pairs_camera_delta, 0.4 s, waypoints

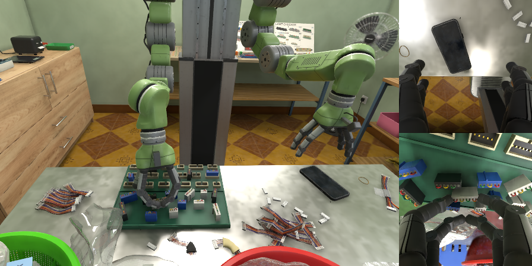R -98 170 557, 8 99 14, 96 -11 27, 36, tips 18 -27 146, 18 26 146, -18 7 141, -18 -8 141. L 364 49 671, -4 86 52, -100 -1 -6, 126, tips 18 74 147, 18 -74 147, -18 -74 147, -18 74 147. Base. Camera 490, 4 -86 -51

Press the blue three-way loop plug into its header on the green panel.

R: position x=+1 y=+4 z=+3 rotation rx=+0.0 ry=-0.3 rz=-0.4 grip=-15 thumb thumb_x=+1 thumb_y=+13 thumb_z=-3 index index_x=+0 index_y=-17 index_z=-5 middle middle_x=+0 middle_y=+3 middle_z=+2 ring ring_x=+0 ring_y=-3 ring_z=+1 | L: position x=+0 y=+0 z=+0 rotation rx=-0.1 ry=+0.0 rz=+0.0 | base forward=-1 left=+0 turn_left=+0.0
